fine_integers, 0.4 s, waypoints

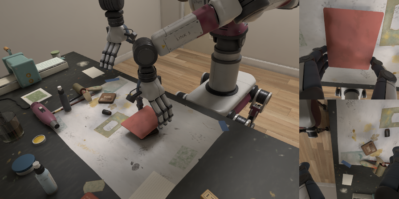R 609 -188 162, -5 -1 -100, 99 12 -5, 126, tips 0 -102 125, 23 102 129, 0 101 129, -23 102 129. L 705 56 50, 0 3 -100, -3 -100 -3, 104, tips 0 62 146, 23 -60 147, 0 -60 147, -23 -60 146. Camera 1097 465 516, -56 -59 -58, -69 72 -7
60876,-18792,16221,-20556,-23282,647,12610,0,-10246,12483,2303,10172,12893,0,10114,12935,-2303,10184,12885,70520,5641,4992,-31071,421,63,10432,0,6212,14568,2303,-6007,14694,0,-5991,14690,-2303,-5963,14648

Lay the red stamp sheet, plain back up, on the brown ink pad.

60889,-18804,16211,-20556,-23281,649,12610,0,-10224,12515,2303,10308,12767,0,10211,12842,-2303,10298,12875,70528,5640,2456,-31068,422,43,8976,0,5217,14705,2303,-5412,14746,0,-5403,14747,-2303,-5375,14727
